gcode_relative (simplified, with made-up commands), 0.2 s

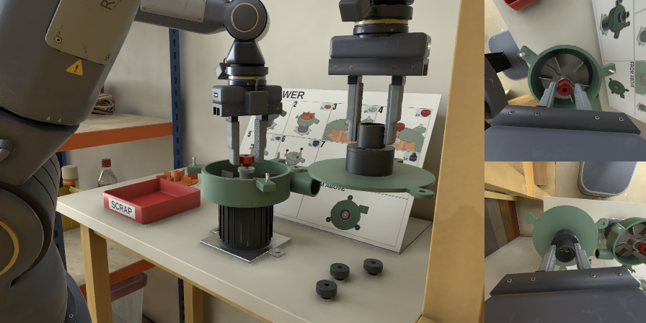R 468 -339 227, 0 0 -100, -20 98 0, 35. L 473 -113 161, 0 0 -100, 93 -37 0, 36. Base. Camera -8 -564 304, 70 68 -23, 69 -72 0

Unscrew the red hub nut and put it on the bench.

T1 G91 G1 X0.0 Y0.0 Z0.0 A0.0 B0.0 C0.0 S24.8
T2 G91 G1 X-0.5 Y0.2 Z-0.5 A-0.1 B0.1 C-24.8 S35.9
